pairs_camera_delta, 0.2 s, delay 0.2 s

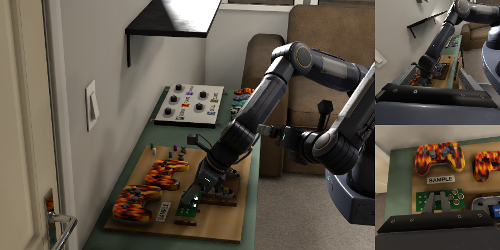R -1 193 1604, -57 72 40, 16 -39 91, 15. L 223 28 1387, -30 -12 95, 90 30 33, 110. Base. Camera 1700, 1 -92 -39

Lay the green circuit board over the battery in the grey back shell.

R: position x=+31 y=-39 z=+67 grip=-15 | L: position x=+0 y=+0 z=+0 rotation rx=-0.1 ry=+0.0 rz=+0.0 | base forward=+0 left=+0 turn_left=+0.0
